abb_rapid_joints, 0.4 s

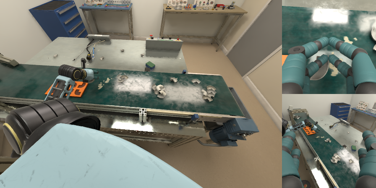R joints 53 54 9 109 -49 86 -112, 366 -214 533, 17 97 -16, 98 -16 9, 112, tips 19 -66 131, 19 66 131, -19 66 131, -19 -66 131. L joints -35 33 48 122 40 -67 104, 374 568 89, 61 31 -73, 47 -88 1, 0, tips 19 6 130, 19 -7 130, -19 -9 130, -19 6 131. Torso joints 770. Base. Head 30 55. Camera 114 36 560, 50 29 -82, 50 -87 0
T_ROB_R: MoveAbsJ [53.3,53.7,8.6,108.8,-48.9,85.7,-111.6], vmax, fine, tool0;
T_ROB_R: g_MoveTo 111.7;
T_ROB_R: Set_thumb [18.6,-65.8,131.2];
T_ROB_R: Set_index [18.6,65.7,131.2];
T_ROB_R: Set_middle [-18.6,65.7,131.2];
T_ROB_R: Set_ring [-18.6,-65.7,131.2];
T_ROB_L: MoveAbsJ [-34.7,32.8,48.1,122.2,40.4,-66.8,103.6], vmax, fine, tool0;
T_ROB_L: g_MoveTo 0.0;
T_ROB_L: Set_thumb [18.6,5.9,130.4];
T_ROB_L: Set_index [18.6,-7.1,130.5];
T_ROB_L: Set_middle [-18.6,-8.5,130.4];
T_ROB_L: Set_ring [-18.6,6.0,130.8];
Set_torso [770.5];
Set_base [0.0,0.0,0.0];
Set_head [30.0,55.0];

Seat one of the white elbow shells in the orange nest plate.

T_ROB_R: MoveAbsJ [53.5,53.7,8.4,108.6,-48.9,85.7,-111.6], vmax, fine, tool0;
T_ROB_L: MoveAbsJ [-40.2,31.9,59.7,109.5,57.3,-60.8,82.4], vmax, fine, tool0;
T_ROB_L: Set_thumb [18.6,4.0,129.9];
T_ROB_L: Set_index [18.6,-3.3,128.9];
T_ROB_L: Set_middle [-18.6,-4.3,128.6];
T_ROB_L: Set_ring [-18.6,1.3,129.1];
Set_head [30.1,54.9];
